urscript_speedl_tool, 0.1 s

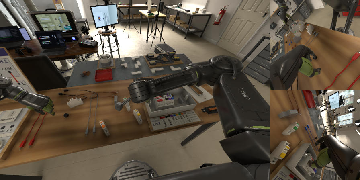R 56 414 344, 47 86 18, -37 0 93, 43, tips 15 7 124, 15 86 126, 6 43 74, -10 41 65, -22 39 59. L -492 487 279, -1 100 0, -100 -1 9, 28, tips 15 -17 124, 15 -77 125, 6 -44 74, -10 -40 66, -21 -39 60. Camera 563, 0 73 69, 100 0 0

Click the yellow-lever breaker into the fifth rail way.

speedl(in_tool([0.175, -0.094, -0.065, -0.08, -0.01, -0.21]), a=5) # right
rq_move(141) # right
set_thumb([0.000, 0.000, 0.000]) # right
set_index([0.000, 0.000, 0.000]) # right
set_middle([0.000, 0.000, 0.000]) # right
set_ring([0.000, 0.000, 0.000]) # right
set_little([0.000, 0.000, 0.000]) # right
speedl(in_tool([0.004, 0.000, -0.002, 0.00, 0.00, 0.00]), a=5) # left
rq_move(179) # left
set_thumb([0.000, 0.000, 0.000]) # left
set_index([0.000, 0.000, 0.000]) # left
set_middle([0.000, 0.000, 0.000]) # left
set_ring([0.000, 0.000, 0.000]) # left
set_little([0.000, 0.000, 0.000]) # left
